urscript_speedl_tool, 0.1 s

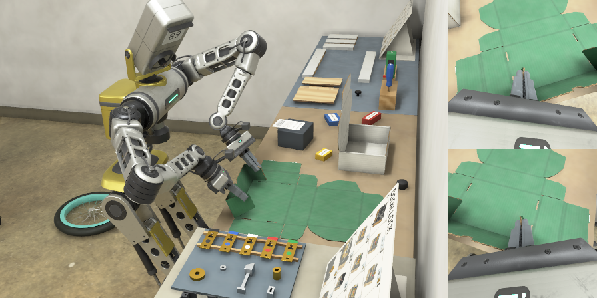R 4 916 1455, 70 71 -1, 16 -17 -97, 2. L 57 916 1636, 60 71 -37, -66 18 -73, 2. Base. Camera 989, -3 46 89, 100 6 0

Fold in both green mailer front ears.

speedl(in_tool([-0.005, -0.062, -0.002, 0.44, 0.00, -1.05]), a=5) # right
rq_move(255) # right
speedl(in_tool([-0.006, 0.061, -0.001, -0.47, 0.00, 0.99]), a=5) # left
rq_move(255) # left
set_base([0.000, 0.000, 0.00])
